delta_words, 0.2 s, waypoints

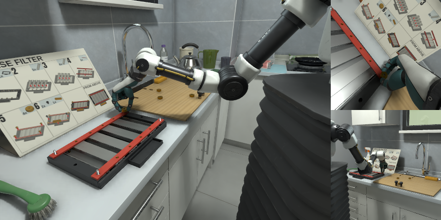R -176 312 692, 1 100 -1, -99 1 12, 17, tips 15 31 124, 24 64 125, 6 63 125, -10 40 63, -21 39 58. Base. Camera 359, -1 43 91, 100 2 0

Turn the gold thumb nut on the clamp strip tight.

R near 1 cw 32 close 15t502517494i498490498m500490496r500500497l501501497 B500500500
